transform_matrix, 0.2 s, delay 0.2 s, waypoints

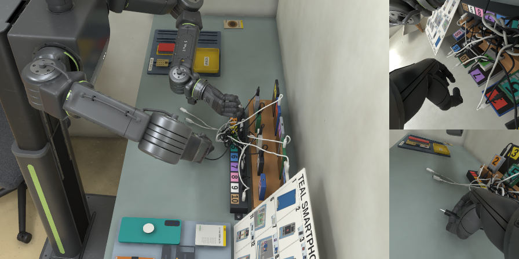R 385 -9 19, -36 20 -91, 50 87 0, 0, tips 15 30 90, 16 47 91, 6 38 52, -8 36 47, -18 35 43. L 527 31 192, 96 23 -14, -23 97 0, 6, tips 14 -26 90, 15 -53 92, 5 -37 62, -9 -34 55, -18 -32 50. Base. Camera 492 -991 1109, -7 70 -71, 99 11 0
right matrix: -0.789 0.502 -0.356 0.385 0.459 0.865 0.201 -0.009 0.409 -0.005 -0.913 0.019; gripper: 0.000; thumb: 0.015 0.030 0.090; index: 0.016 0.047 0.091; middle: 0.006 0.038 0.052; ring: -0.008 0.036 0.047; little: -0.018 0.035 0.043
left matrix: -0.136 -0.231 0.963 0.527 -0.030 0.973 0.229 0.031 -0.990 0.002 -0.140 0.192; gripper: 0.006; thumb: 0.014 -0.026 0.090; index: 0.015 -0.053 0.092; middle: 0.005 -0.037 0.062; ring: -0.009 -0.034 0.055; little: -0.018 -0.032 0.050
base: 0.000 0.000 0.000

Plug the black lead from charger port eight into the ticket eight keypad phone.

right matrix: -0.910 0.063 -0.409 0.345 0.058 0.998 0.024 -0.034 0.410 -0.002 -0.912 0.029; gripper: 0.001; thumb: 0.016 0.036 0.087; index: 0.016 0.042 0.089; ring: -0.008 0.035 0.047
left matrix: -0.139 -0.229 0.963 0.527 -0.032 0.973 0.227 0.031 -0.990 0.001 -0.142 0.192; thumb: 0.014 -0.025 0.091; index: 0.015 -0.053 0.091; little: -0.018 -0.033 0.049
base: 0.000 0.001 0.000
